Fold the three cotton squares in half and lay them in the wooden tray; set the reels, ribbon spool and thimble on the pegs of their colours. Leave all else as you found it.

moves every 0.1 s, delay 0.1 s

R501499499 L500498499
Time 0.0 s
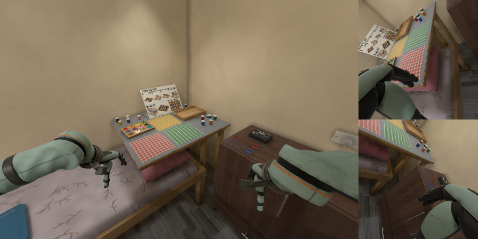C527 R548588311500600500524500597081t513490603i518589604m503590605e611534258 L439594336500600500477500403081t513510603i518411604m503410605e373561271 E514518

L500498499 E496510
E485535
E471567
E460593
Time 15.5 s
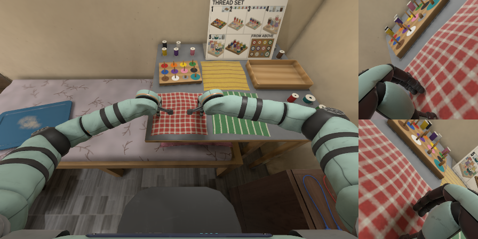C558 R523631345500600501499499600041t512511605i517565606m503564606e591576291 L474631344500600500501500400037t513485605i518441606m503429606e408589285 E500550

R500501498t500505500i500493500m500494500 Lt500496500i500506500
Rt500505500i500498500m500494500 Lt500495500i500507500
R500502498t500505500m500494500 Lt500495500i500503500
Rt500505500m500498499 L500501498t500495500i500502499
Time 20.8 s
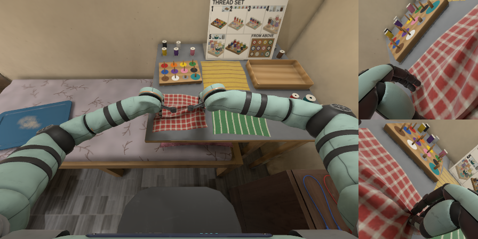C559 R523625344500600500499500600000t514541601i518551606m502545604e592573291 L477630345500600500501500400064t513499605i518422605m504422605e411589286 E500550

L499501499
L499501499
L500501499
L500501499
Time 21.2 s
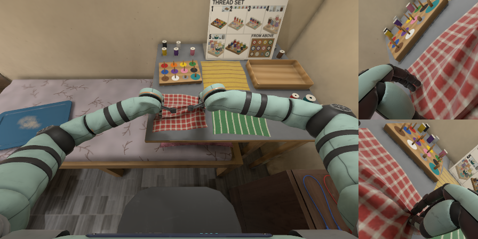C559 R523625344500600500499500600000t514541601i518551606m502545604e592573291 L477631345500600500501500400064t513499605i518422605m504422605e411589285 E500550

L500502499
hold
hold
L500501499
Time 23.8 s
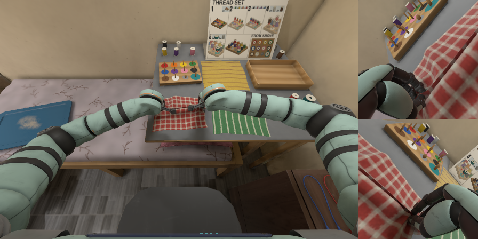C559 R523625344500600500499500600000t514541601i518551606m502545604e593573292 L477632345500600500501500400000t513458597i519451603m503450602e411590285 E500550

Lt504482490i498522490m500506499
Lt504481489i498523489m501506498
Lm501507498
Lt504480488i497524488
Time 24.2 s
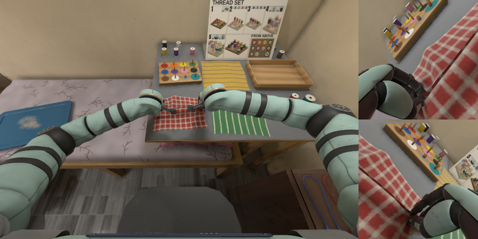C558 R523625344500600500499500600000t514541601i518551606m502545604e592573292 L477632345500600501501501400000t513458598i519451604m504451602e411590285 E500550

R500498500 L499500500
R500496500 L499496500t504479487i498525488m500507497
R500493500500501500500 L498489500i497525487
R500490500 L498482499t504478486i497526486
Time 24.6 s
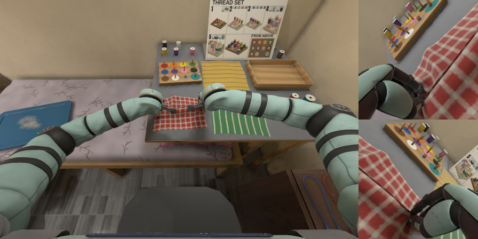C559 R523625344500600500499500600000t514541601i518551606m502545604e592572292 L477631345500600500501500400000t513458599i519451605m504452603e411589285 E500550

R500487499 L499479498i497527486m500508497
R500486498500500501500 L499479498m500508496
R501486499 L499478499t504477486
R501486499 L499479500499500500500t505476485i497527485m501508496
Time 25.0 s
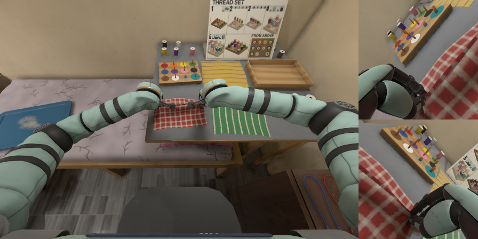C559 R523620344500600500500500600000t514541601i518551606m502545604e593570292 L476623345500600500501500400000t513458599i519452606m503453603e410587287 E500550

R500485500 L500479500
R500483500 L500479499i497528485
R501482499 L499479499m501509496
R500481498 L499478499
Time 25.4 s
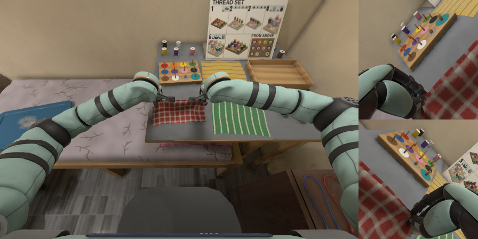C559 R524613345499600500500500600000t514541601i518551606m502545604e594566293 L476613345500600499501499400000t513458600i519451606m504453603e410583289 E500550

R500480499 L500478499t505476484i497529484
R501480499 L500479499m500509495
R501479500 L499479499
R501477499 L499479499
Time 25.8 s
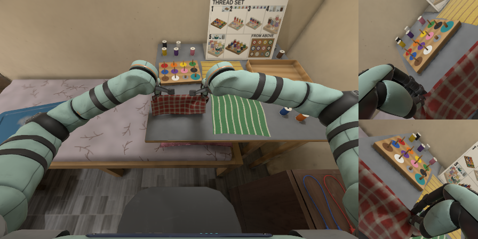C559 R524606345499600500500500600000t514541601i518551606m502545604e594563294 L476605345500600499501499400000t513458600i519451606m504452604e410580291 E500550

R500478499 L499481499
R500480499 L500483499
R500483499 L499486499
R501487499 L499489499
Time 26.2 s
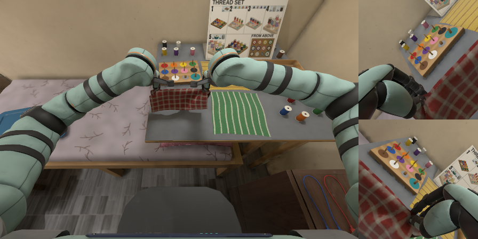C559 R524596345499600500500500600000t514541601i518551606m502545604e595556295 L476597345500600499501499400000t513458600i519451606m504452604e410575294 E500550

R500491499 L500493499
L500496499
hold
hold
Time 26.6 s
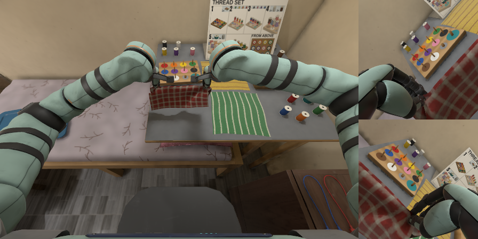C559 R524594345499600500500500600000t514541601i518551606m502545604e595555295 L476595345500600499501499400000t513458600i519451606m504452604e410574294 E500550

B501499498
B507496489
B516492474
B525487458
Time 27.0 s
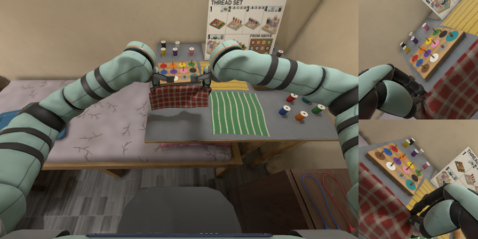C558 R524593345500600500500500600000t514541601i518551606m502545604e597555297 L476594346500600500501500400000t513458600i519451606m504452604e413574299 E500550

B532482446
B538478438
B540476433
B540477433
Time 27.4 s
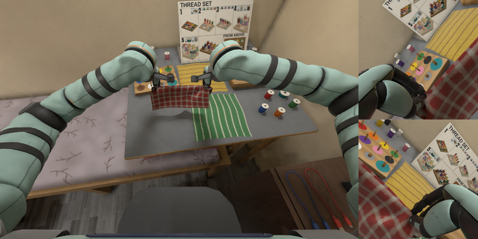C559 R524594345500600500500500600000t514541601i518551606m502545604e599555295 L476595345500600499501499400000t513458600i519451606m504452604e414574299 E500550

B537479438
B532482446
B525486458
R499497497m502489494 B515491474
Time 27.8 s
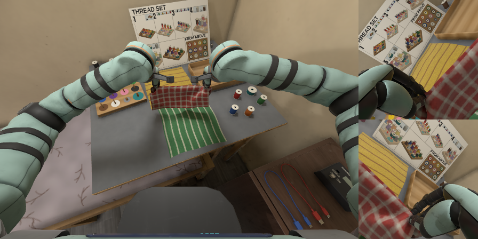C559 R524594344499600500500500600000t514541601i518551606m502545604e594555294 L476595344500600499501499400000t513458600i519452606m504452604e409573293 E500550

B506496490
hold
hold
hold
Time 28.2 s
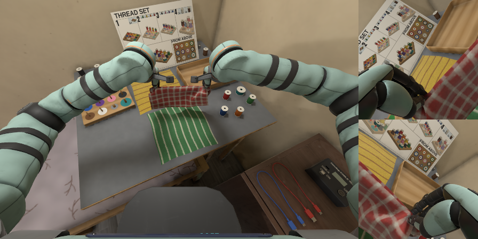C559 R523594344499600500500500600000t515541601i518551606m503545604e594555295 L476595344500600499501499400000t512458600i519452606m504452604e409573294 E500550

hold
hold
hold
hold
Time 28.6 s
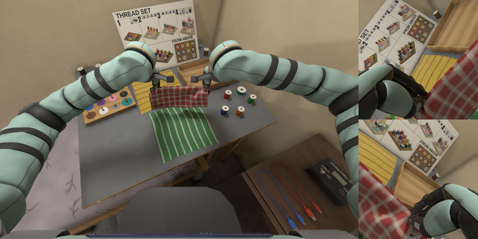C559 R524594345499600500500500600000t515541601i518551606m504545605e595555295 L476595345500600499501499400000t512458600i519452606m504452604e410574294 E500550

hold
hold
hold
hold
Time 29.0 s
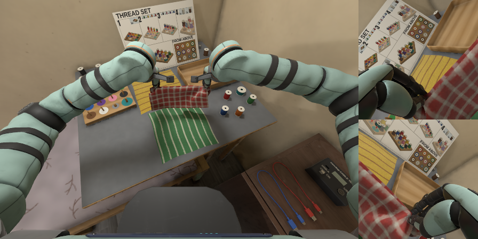C559 R524594345499600500500500600000t515541601i518551606m504545605e595555295 L476595345500600499501499400000t512458600i519452606m504452604e410574294 E500550

R500499499
hold
hold
hold
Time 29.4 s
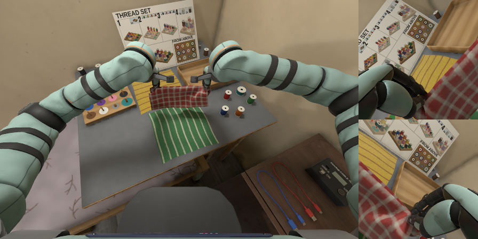C559 R524594345499600500500500600000t515541601i518551606m504545605e595555295 L476595345500600499501499400000t512458600i519452606m504452604e410574294 E500550

hold
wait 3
R502498504501499500500 L502498502501499500500
R504497511503497500500 L505497506503498501500
R507497517504496501500 L507497511504496501500
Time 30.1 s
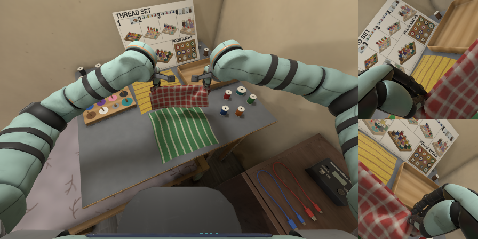C559 R525594347500600502498498600000t515541601i518551606m504545605e595556295 L477595347499600501502501400000t512458600i519452606m504452604e412573295 E500550

R508497521505496501500 L509497513505495501500
R508497522506495501500 L510496514506495501500
R508496522506495502500 L510496514506495501500
R508496523506495502500 L509496514506495501500
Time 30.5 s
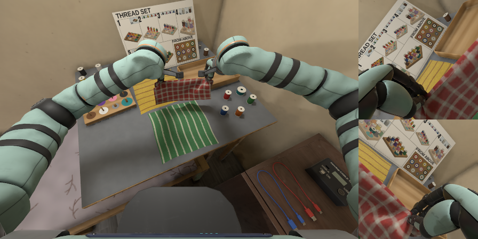C559 R528593357497600509491491599000t515541601i518551606m504545604e597558293 L481594353497600508510509401000t512458600i519452606m504452604e418573298 E500550

R508496523506495501500 L509496514506496501500
R508497522506495501500 L509496514506496501500
R508497522506495501500 L509496514506495501500
R508496523506496501500 L510496513506495501500
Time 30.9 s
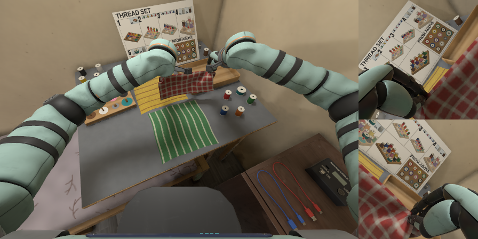C559 R531592368495599516483483597000t515541601i518551606m504544604e597559293 L485593361495599516517517403000t512457600i519452606m504452604e425571300 E500550

R508496523506496501500 L510497513506495501500
R508497522506495501500 L509496514506495501500
R507497522506495502500 L509496514506495501500
R507497522506495502500 L509496514506496501500
